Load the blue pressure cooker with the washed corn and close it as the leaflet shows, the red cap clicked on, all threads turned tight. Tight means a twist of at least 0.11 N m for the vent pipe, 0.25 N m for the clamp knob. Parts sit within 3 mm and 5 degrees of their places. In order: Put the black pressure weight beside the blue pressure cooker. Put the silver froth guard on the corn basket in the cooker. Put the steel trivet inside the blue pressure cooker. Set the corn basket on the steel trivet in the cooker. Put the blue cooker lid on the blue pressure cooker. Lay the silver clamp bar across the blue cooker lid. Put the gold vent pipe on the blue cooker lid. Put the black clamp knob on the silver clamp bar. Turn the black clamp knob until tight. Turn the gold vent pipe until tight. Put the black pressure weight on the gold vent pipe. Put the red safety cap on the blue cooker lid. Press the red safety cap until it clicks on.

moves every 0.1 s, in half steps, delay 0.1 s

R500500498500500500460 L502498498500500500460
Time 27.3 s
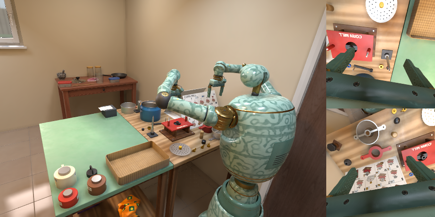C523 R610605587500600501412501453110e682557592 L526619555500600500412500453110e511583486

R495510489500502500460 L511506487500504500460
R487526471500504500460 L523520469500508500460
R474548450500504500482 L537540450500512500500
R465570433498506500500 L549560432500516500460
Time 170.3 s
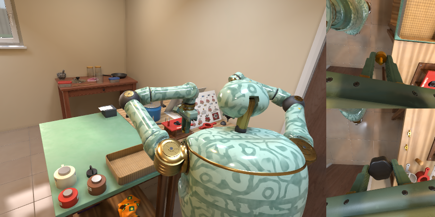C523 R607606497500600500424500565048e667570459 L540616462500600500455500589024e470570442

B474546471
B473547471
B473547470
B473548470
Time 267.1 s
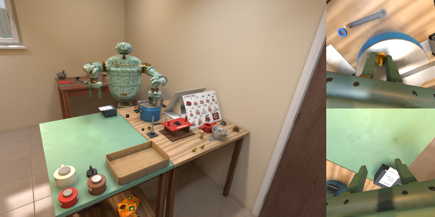C523 R375630608500600500402500520062e342584673 L493654639500600499401500516022e511613709

hold
L500504502
L500500502
L500500502500502500500
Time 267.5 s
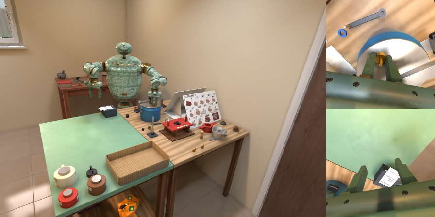C523 R375630608500600500402500520062e342584673 L493654639500600500401500517022e511613709

L500500502500502500510
L500500502500502500509
hold
hold
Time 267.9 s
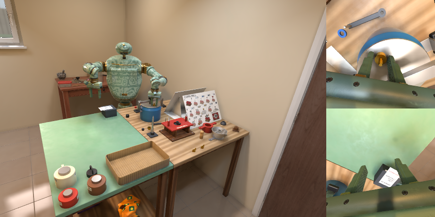C523 R375630608500600500402500520062e342584673 L493654639500600500402500518031e511613709

L498496502
L498488502
L500476502
L500458500
L500442500
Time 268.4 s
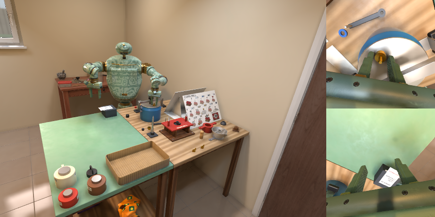C523 R375630608500600500402500520062e342584673 L493651640500600500402500518031e511611709

L498426500
L500418502
L500432502
L500454502
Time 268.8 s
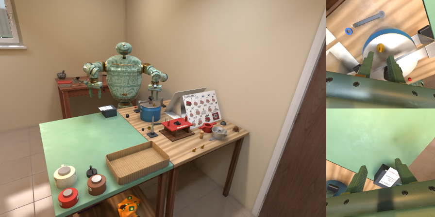C523 R375630608500600500402500520062e342584673 L493636639500600500402500518031e512602707

L500478500
hold
hold
hold
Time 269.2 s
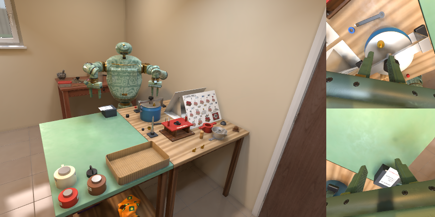C523 R375630608500600500402500520062e342584673 L493630639500600500402500518031e511598706

L479476510500484500521
L455452515500468500500
L427446516500452500500
L403454513500438500500
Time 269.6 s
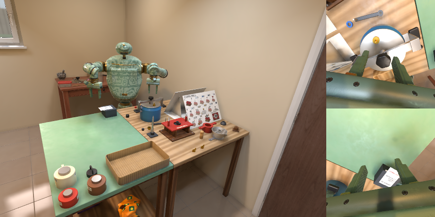C523 R375630608500600500402500520062e342584673 L486624641500600500400500501052e511593706

L395470512500432500500
L397486511500434502500
L403508511500438502500
L409532510500442500500
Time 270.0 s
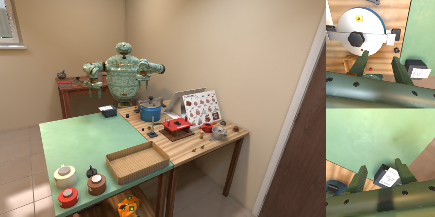C523 R375630608500600500402500520062e342584673 L464619644500600500412500453052e504583703

L415556509500444500500
L418572509498446500500
L422580508498450500500
L427582510498454502500
